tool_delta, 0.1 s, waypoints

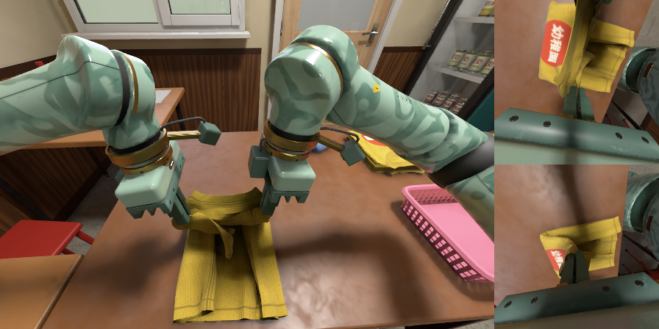R 35 261 198, -14 99 -4, 10 -3 -99, 2. L -111 267 185, 14 99 -2, 11 -3 -99, 4. Base. Head -6 40. Camera 391, 0 64 77, 100 0 0

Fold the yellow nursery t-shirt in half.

R502521519503501498498 L497519519506500500502 B500500500 E495499
